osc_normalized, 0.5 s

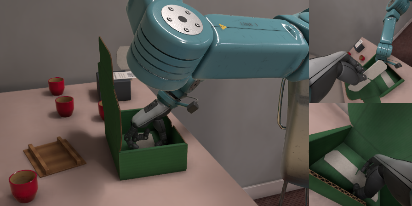R 469 199 5, 0 0 -100, 73 69 0, 27, tips 15 18 112, 16 75 112, 6 44 71. L 416 260 309, -5 11 -99, -77 63 11, 0, tips 15 -39 124, 22 -50 126, 3 -52 125. Base. Camera -68 933 525, 53 -75 -39, -82 -57 0

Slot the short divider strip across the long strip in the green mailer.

[0.000, 0.000, 0.000, 0.000, 0.000, 0.000, 0.20, -0.003, -0.081, -0.012, -0.012, 0.090, -0.004, 0.000, 0.000, 0.023, 0.000, 0.000, 0.000, 0.000, 0.000, 0.000, 1.00, 0.000, 0.000, 0.000, 0.000, 0.000, 0.000, 0.000, 0.000, 0.000, 0.000, 0.000, 0.000]
